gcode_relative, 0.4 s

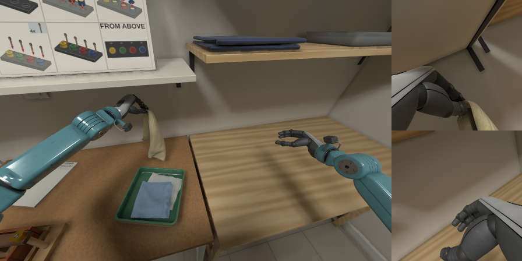R 496 -461 221, 68 60 -43, 66 -75 0, 45, tips 15 17 124, 21 77 125, 4 76 125. L 709 97 310, 57 -47 -67, -70 15 -70, 0, tips 15 -40 126, 21 -51 126, 4 -48 124. Base. Head -12 38. Camera 161 -18 592, 77 -16 -62, -21 -98 0

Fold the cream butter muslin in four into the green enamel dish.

T1 G91 G1 X0.0 Y0.0 Z0.0 A0.0 B0.0 C0.0 S44.7
